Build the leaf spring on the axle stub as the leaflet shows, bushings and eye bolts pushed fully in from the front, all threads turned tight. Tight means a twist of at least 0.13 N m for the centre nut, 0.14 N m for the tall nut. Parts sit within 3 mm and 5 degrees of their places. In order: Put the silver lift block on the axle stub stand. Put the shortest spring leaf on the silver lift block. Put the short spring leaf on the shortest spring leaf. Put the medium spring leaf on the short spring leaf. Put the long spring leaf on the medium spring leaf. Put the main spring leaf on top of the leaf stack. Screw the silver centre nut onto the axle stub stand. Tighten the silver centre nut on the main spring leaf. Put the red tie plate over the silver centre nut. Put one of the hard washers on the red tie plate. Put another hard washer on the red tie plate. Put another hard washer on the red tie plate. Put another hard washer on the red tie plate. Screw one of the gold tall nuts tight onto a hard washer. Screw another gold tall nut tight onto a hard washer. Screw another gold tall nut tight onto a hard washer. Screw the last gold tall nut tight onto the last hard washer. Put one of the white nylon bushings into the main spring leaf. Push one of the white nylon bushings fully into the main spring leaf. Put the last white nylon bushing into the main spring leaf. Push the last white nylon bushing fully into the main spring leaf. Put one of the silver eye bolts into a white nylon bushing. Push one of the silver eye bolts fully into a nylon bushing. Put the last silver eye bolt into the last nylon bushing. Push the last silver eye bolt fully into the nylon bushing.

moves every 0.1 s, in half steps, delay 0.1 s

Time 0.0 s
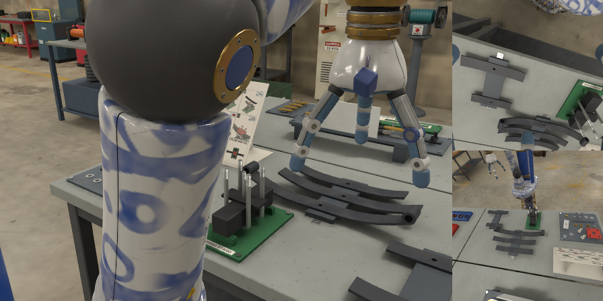C522 R542554372499600501436499577142t500418647i571541647m429541647e493508310

hold
B502501501
B508505505
B517510510
B525515515
B532520519
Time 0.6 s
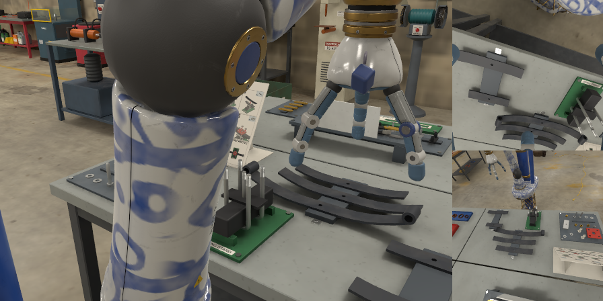C522 R542554378500600501434499575142t500418647i571541647m429541647e494508314

B537523522
B542526525
B544528527
B546529527
B545528526
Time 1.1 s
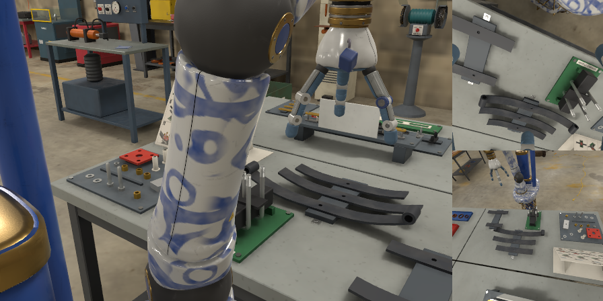C522 R544554408499600501428499569142t500418647i571541647m429541647e502508338

B543526525
B538524523
B533521520
B527517516
B519511512
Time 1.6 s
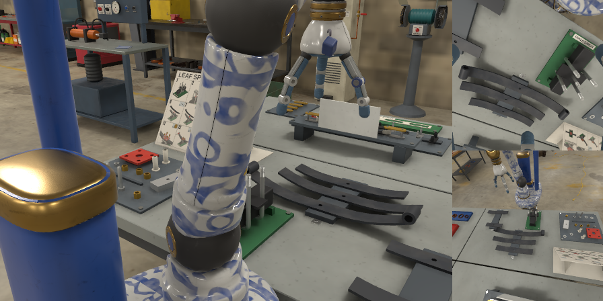C522 R543554437499600500423499563142t500418647i571541647m429541647e507508365

B511506507
hold
hold
hold
hold
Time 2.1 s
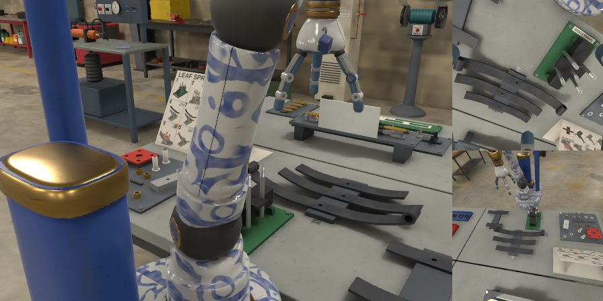C522 R543554443499600501421499562142t500418647i571541647m429541647e508508372

hold
R493486507t500505500i496498500m504498500
R482478518500502500500t500510500i491495500m509495500
R462500540t500511500i490494500m510494500
R446530559498504498500t500510500i491495500m509495500
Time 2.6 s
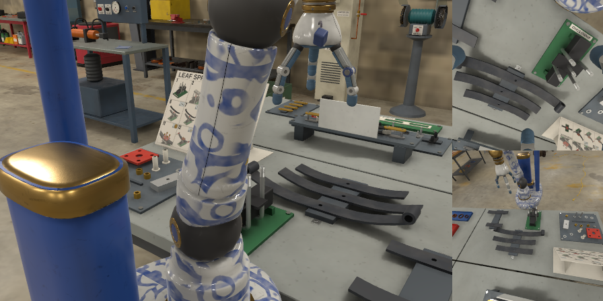C522 R541551445499600501422499563132t500426647i564537647m436537647e507507374

R437548568498504498500t500507500i491495500m509495500
R435552570500504498500t500506500i491495500m509495500
R435552570500504500500t500505500i491495500m509495500
R433552570500504500500t500506500i491495500m509495500
R433552570500504498500t500507500i492495500m508495500
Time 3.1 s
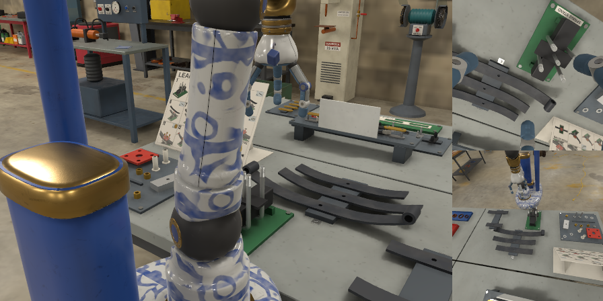C522 R524563463501600499424502565104t500437647i551529647m449529647e501505385

R433552570t500508500i497498500m503498500
R435552570500502500500t500508500i497498500m503498500
R434552572500504500500t500502500i493496499m507496499
R434552572t500517498i472484493m528484493
R433552570502504498500t500500499i501500500m499500500
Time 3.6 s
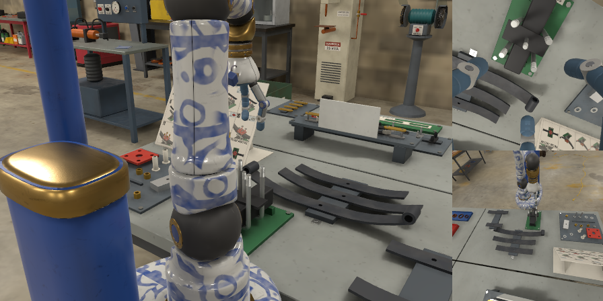C522 R507577481502600497427504568083t500447647i541524647m459524647e491505402

R435552570t500500499m492504501e447522571
R432550572500504500500t500494500
R432552572500504500500i506504500
R435552570500504500500
R435552570502504498500
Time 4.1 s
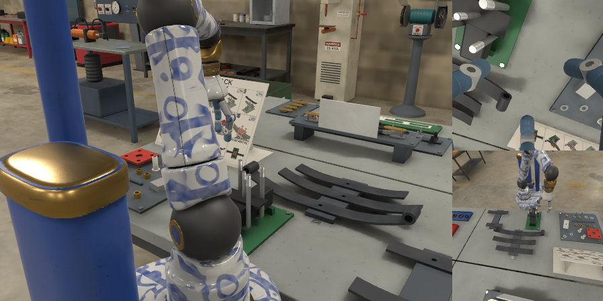C522 R489591499503600496429506571085t500449646i544525647m456525647e478512422

R433552570
R433552570500502500500
R435552570500504500500
R435554570500504500500e461566566
R433552570500504500500
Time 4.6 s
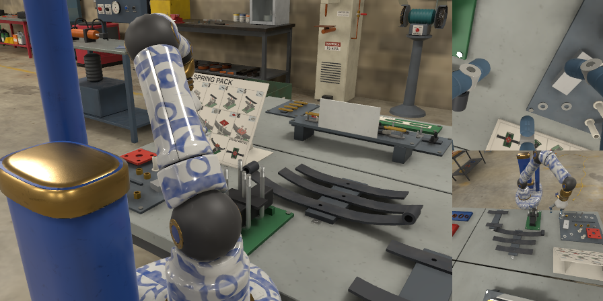C522 R472604517505600494432507573086t500449646i544526647m456525647e468525440

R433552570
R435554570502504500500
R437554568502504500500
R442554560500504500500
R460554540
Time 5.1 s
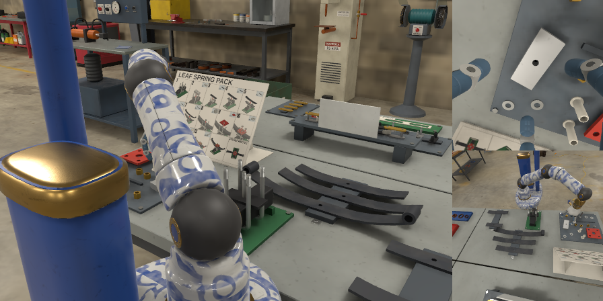C522 R455618535506600493435509575086t500449646i544526647m456525647e461547458

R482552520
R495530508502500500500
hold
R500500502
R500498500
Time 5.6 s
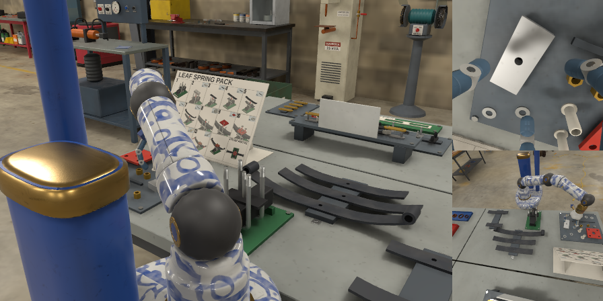C522 R451626539506600493435509576086t500449646i544526647m456525647e461560464

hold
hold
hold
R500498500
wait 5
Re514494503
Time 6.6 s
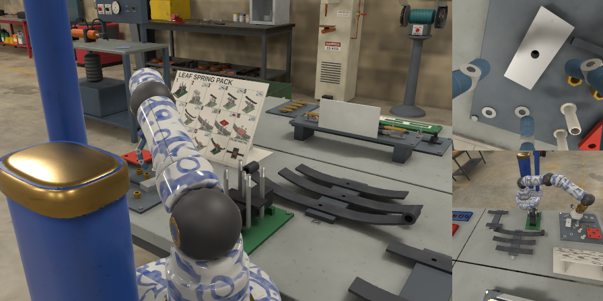C522 R451626539506600493435509576086t500449646i544526647m456525647e461560464

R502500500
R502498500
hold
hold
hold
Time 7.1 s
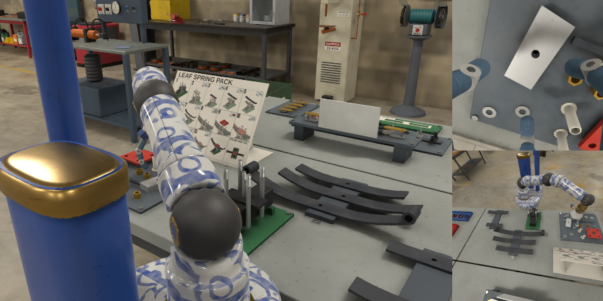C522 R451626539506600493435509576086t500449646i544526647m456525647e463559464

R500496500500510500500
R500494500500522500500
R500494500500530500500
R500492498500536500500
R502492498500538500500
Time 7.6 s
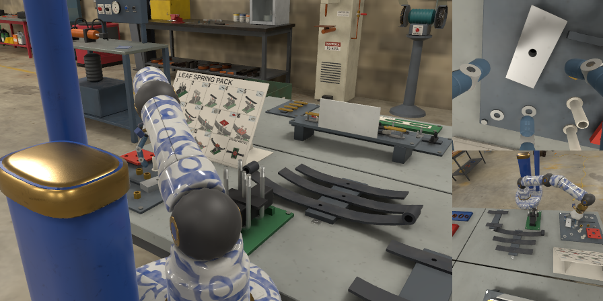C522 R451625539505600492449509585086t500449646i544526647m456525647e464560465

R502492498502538500500
R500494500502538500500
R498492498500538500500
R500494498500538500500
R502494498500538500500
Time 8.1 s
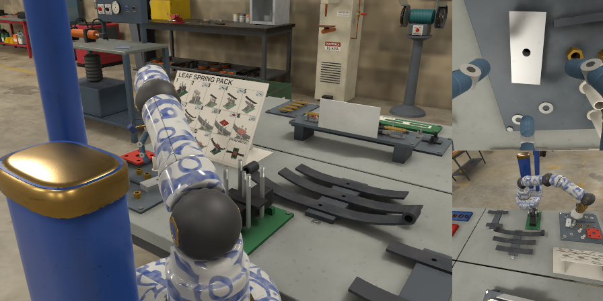C522 R451623539502600491481509598086t500449646i544526647m456525647e464559465

R500494496500538500500
R500496496500538500500
R500496496500538500500
R500496496502538500500
R500496496502538500500
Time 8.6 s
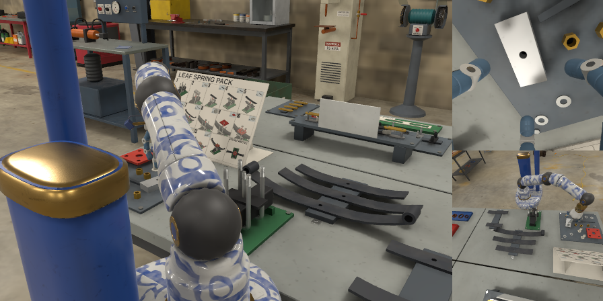C522 R451622538499600491516509598086t500449646i544526647m456525647e464557464

R501496494500540500500
R500496496500540500500
R500496496500538500500
R501496494500538500500
R501498494500538500500
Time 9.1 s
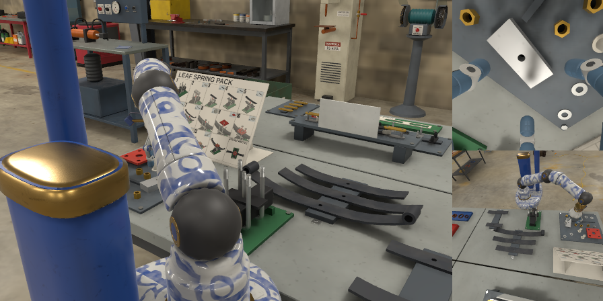C522 R451621537496600492550509586086t500449646i544526647m456525647e463554462

R501498494502538500500
R501498492502538500500
R499498492500538500500
R499498492500538500500
R501500492500538500500
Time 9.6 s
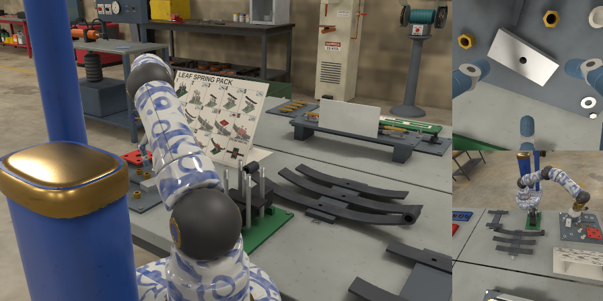C522 R451621535493600494577509563086t500449646i544526647m456525647e462549459

R501500492500538500500
R501498492500538500500
R499500492500538498500
R499500492500538500500
R501500494502538500500
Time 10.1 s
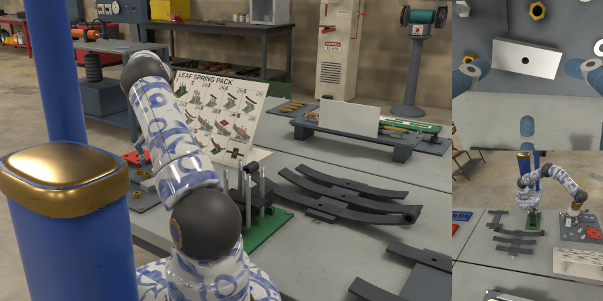C522 R450621533492600497594509533086t500449646i544526647m456525647e460546456

R501500494502538500500
R499502492500538500500
R501502494500538500500
R501502494500538498500
R501502494500538498500
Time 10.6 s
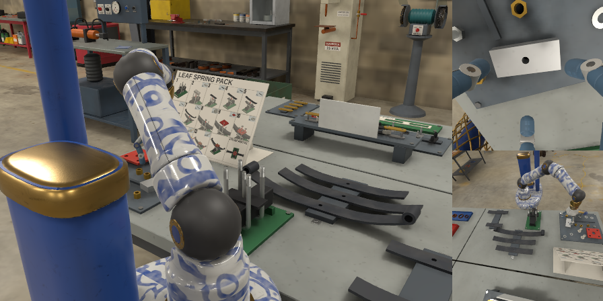C522 R451622532491600500600509499086t500449646i544526647m456525647e457543453

R498502496500538500500
R498502496500538500500e483502490
R500504496500538500500
R498504496502538500500
R500504496502538500500
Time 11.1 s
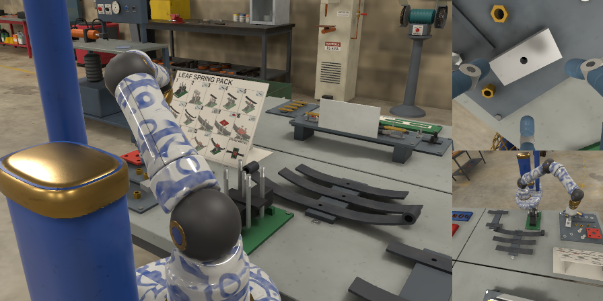C522 R450623530492600503593509464086t500449646i544526647m456525647e454543450

R500504496500538500500
R500506498500538500500
R500506500500538498500
R498506498500536498500
R500506498500530500500
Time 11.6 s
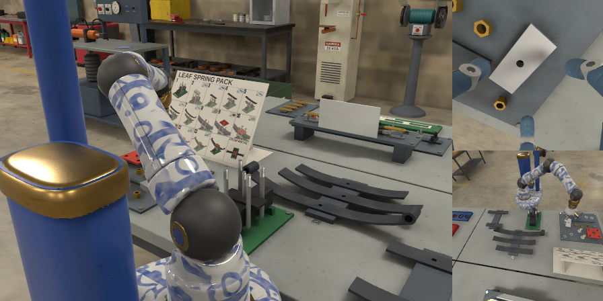C522 R450624530494600506575508434086t500449646i544526647m456525647e451543448

R500506500500522500500
hold
R500502500500504500500
hold
hold
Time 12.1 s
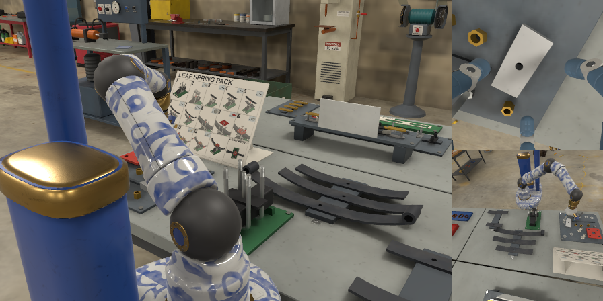C522 R450626530495600506565508424086t500449646i544526647m456525647e449544448

hold
Re512490501
Re530480503
R502500500e540476506
Re542478506
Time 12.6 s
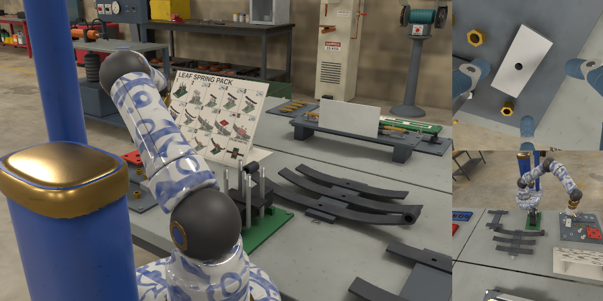C522 R450626530495600506565508425086t500449646i544526647m456525647e452542448

Re541480508
Re535484508
hold
hold
hold
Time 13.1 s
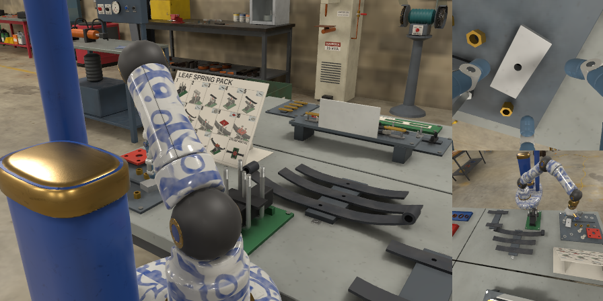C522 R450626530495600506565508425086t500449646i544526647m456525647e461537450

R501524494
R501548490500500502500
R501552492
R502544496
R500536498
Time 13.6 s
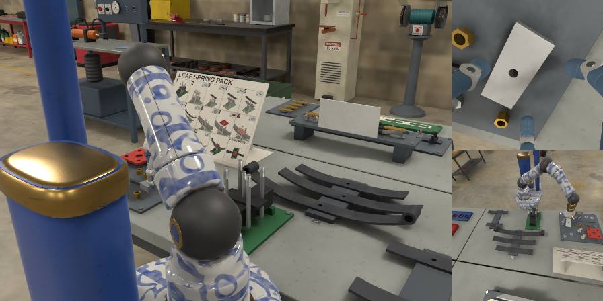C522 R450634529494600506565509425086t500449646i544526647m456525647e460539451

R500530498
R500518498
hold
R500506500i495497500m505498500
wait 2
Ri495498500m505498500
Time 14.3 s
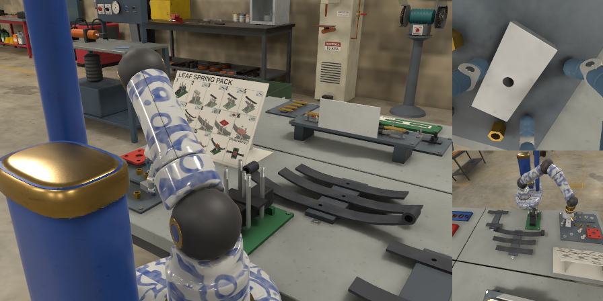C522 R450639528494600506565508425084t500448646i543524646m457524646e460541453

Ri495498500
Rm505498500
Ri496498501
Ri496498501m504498501
Rm504498501
Ri496497500m504498500
Ri496497500m504498500
Ri495497500m504498500
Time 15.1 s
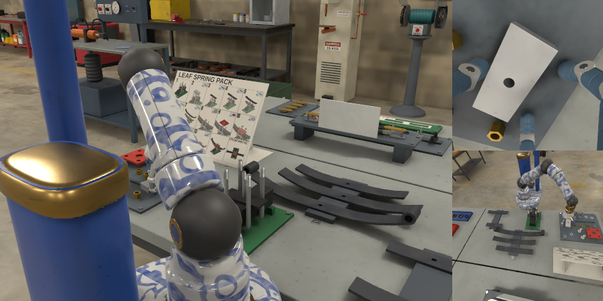C522 R451639528495600506565508425076t500448646i537522647m462522646e460541453

Rm504498500
Ri496498500m504498500
Ri496498500m504498500
Ri496498500m504498500
Ri496498500
Ri496498500m504498500
Ri496498500
Ri496498500m504498500
Ri496498500
Ri496498500m503498500
Ri496498500m503498500
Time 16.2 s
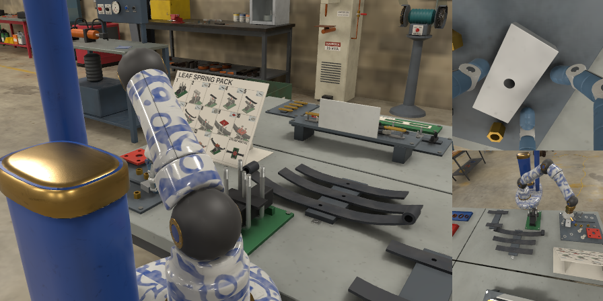C522 R451639528494600506565508425065t500448646i530517646m469517646e460541453

Ri496498500m503498500
Rm503498501
Ri496498501m503498501
Rm503498501
Ri496498500m504498500
Ri495497500m504498500
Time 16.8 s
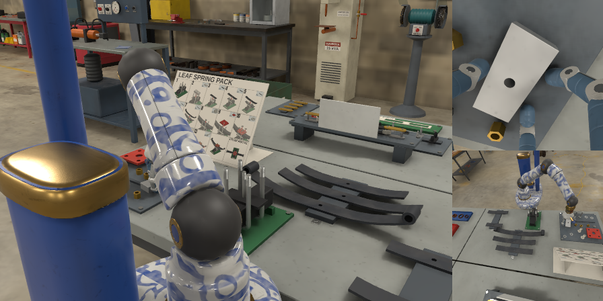C522 R451639528494600506565508425059t500448646i525515647m473515647e460541453

Rm504498500
Ri496497500m504498500
Ri496498500m504498500
Ri496498500m504498500
Ri496498500
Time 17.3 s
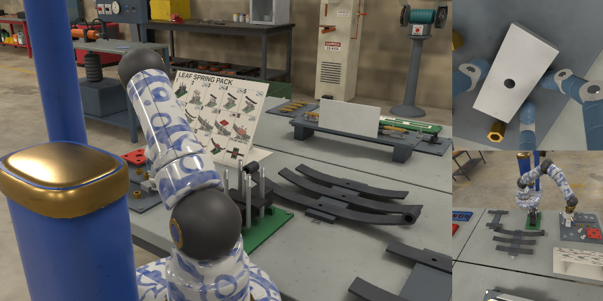C522 R451639528494600506565508425050t500448646i519511646m478513646e460541453

Ri496498500m503498500
Ri496498500m503498500
Rm503498501
Ri497498501m503499501
Ri501500501m503499501
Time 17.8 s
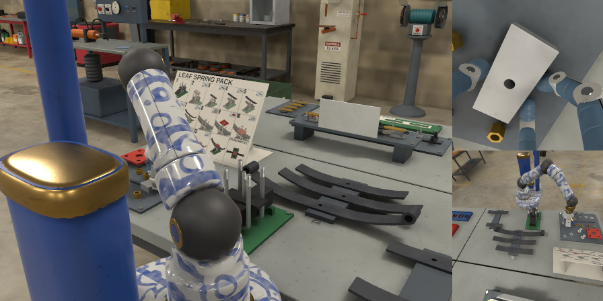C522 R451639528494600506565509425043t500448646i515509646m482510646e460541453

Rm504498500
Ri502501500m504498500
Rm504498500
Rm504498500
Rm504498500
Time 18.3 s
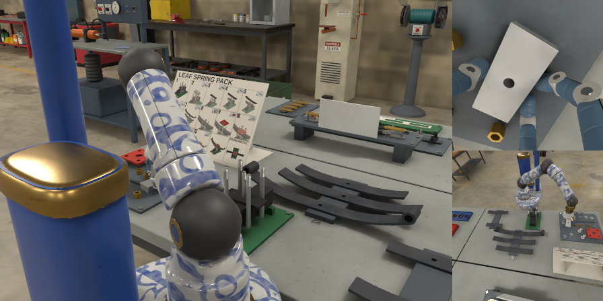C522 R450639528494600506565509425040t500448646i515509646m487508646e460541453

Rm504497500
Rm504497500
Rm504497500
Rm504497500
Rm504497500
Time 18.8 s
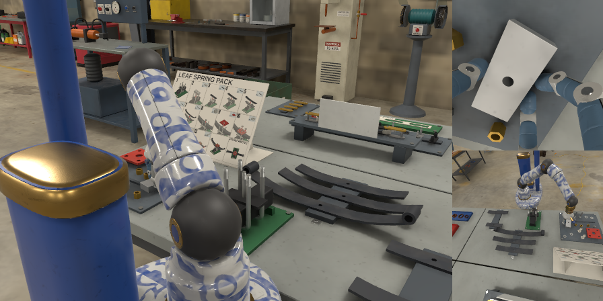C522 R450639528494600506565509425038t500448646i515509646m491506647e460541453

Rm504497500
Rt500510500i491495496m509494494
Rt500530495i471483479m528483475
Rt500547484i459476457m538476451
Rt500550479i461478453m538474445
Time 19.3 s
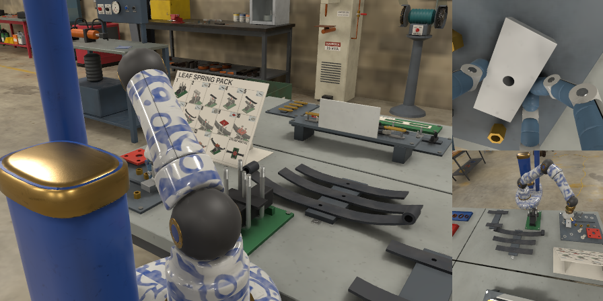C522 R450640528494600506565509425028t500450646i509505643m498505644e460541453

Rt500550478i461477453m539473445
Rt500549479
R500498500
R500490500
R500478500500498500500i461475453
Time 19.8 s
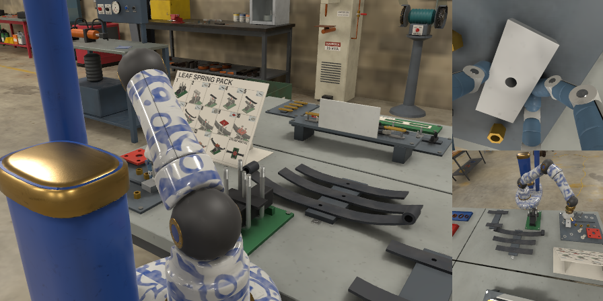C522 R450639528494600506565508425027t500453645i508507643m499507644e460541453

R502466498502490500500
R504458498502482500500
R509444493500474500500
R515436487498468500500
R526436483500464502500
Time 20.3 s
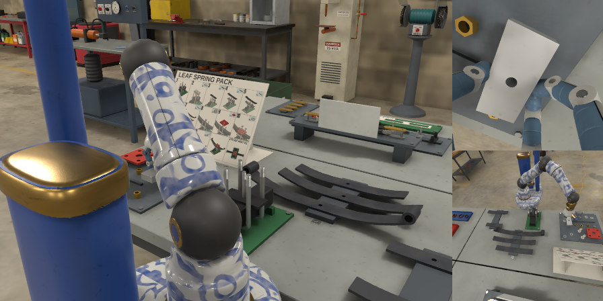C522 R452629527493600506576509436027t500453645i508507643m500507644e462537450

R534442477500462502500
R541450468500462500500
R548454463500464500500
R554460459498464500500
R559462458498462500500
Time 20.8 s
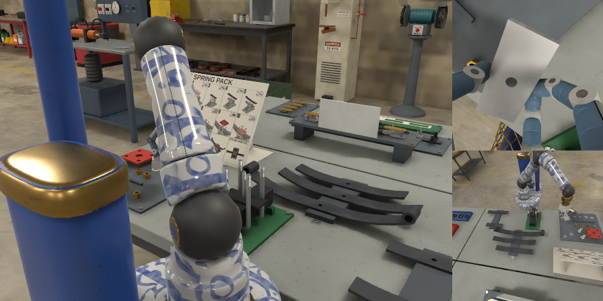C522 R462615520491600504593509465027t500453645i508507643m500507644e471526443

R561464456498462500500
R561462456500464500500
R559462456500464500500
R559464454498464500500
R561464454498464500500
